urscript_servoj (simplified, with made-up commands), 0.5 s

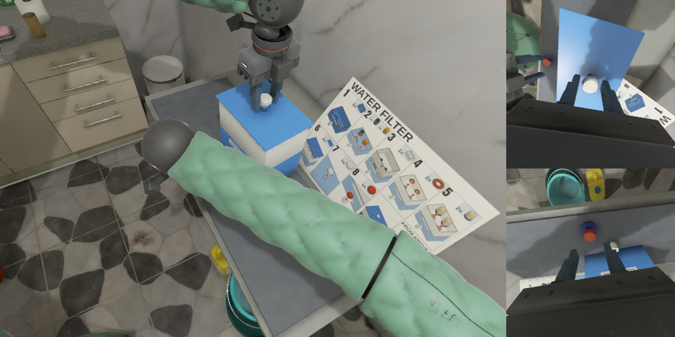R joints 100 23 -99 123 -106 88 -71, 619 61 81, 37 -5 -93, 13 99 -1, 46. L joints 113 34 -103 99 108 -87 144, 780 92 218, 0 -1 -100, 99 -13 0, 39. Torso joints 443. Camera 410 -225 664, 42 38 -82, 72 -69 5
right: servoj([1.7401, 0.4047, -1.7202, 2.1545, -1.8568, 1.5409, -1.2472])
right: rq_move(147)
left: servoj([1.9688, 0.5971, -1.7991, 1.7273, 1.8867, -1.5151, 2.5212])
left: rq_move(164)
set_torso([0.443])

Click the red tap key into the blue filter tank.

left: servoj([1.9419, 0.6024, -1.7669, 1.7306, 1.8624, -1.5314, 2.0535])
left: rq_move(255)
